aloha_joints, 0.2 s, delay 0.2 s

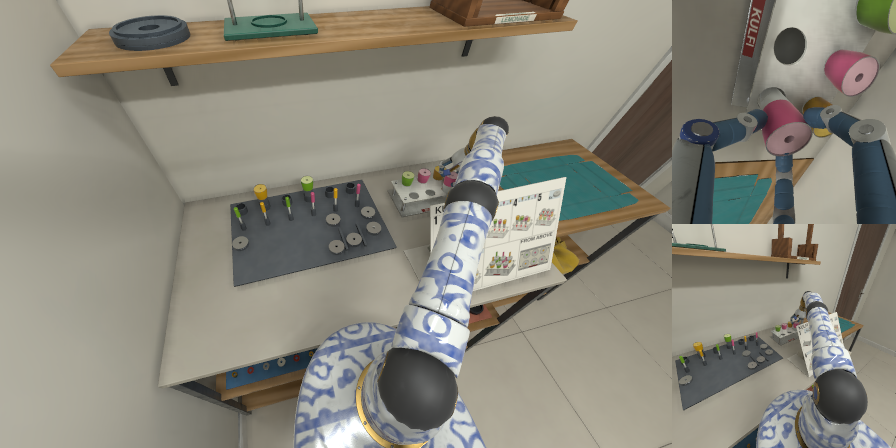R joints 39 72 -8 27 20 65 -37, 642 -445 128, 34 -6 -94, 92 -15 35, 40, tips 0 -26 146, 25 15 146, -25 14 146. Torso joints 594. Base. Head -14 50. Camera 15 133 764, 62 -15 -77, -23 -97 0
[0.684, 1.255, -0.139, 0.465, 0.346, 1.133, -0.643, 0.28, 0.000, -0.026, 0.146, 0.025, 0.015, 0.146, -0.025, 0.014, 0.146, 0.594, 0.000, 0.000, 0.000, -0.237, 0.878]

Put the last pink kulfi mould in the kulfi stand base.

[0.673, 1.255, -0.143, 0.548, 0.349, 1.044, -0.622, 0.18, 0.000, -0.013, 0.141, 0.010, 0.005, 0.140, -0.010, 0.006, 0.140, 0.594, 0.000, 0.000, 0.000, -0.237, 0.877]
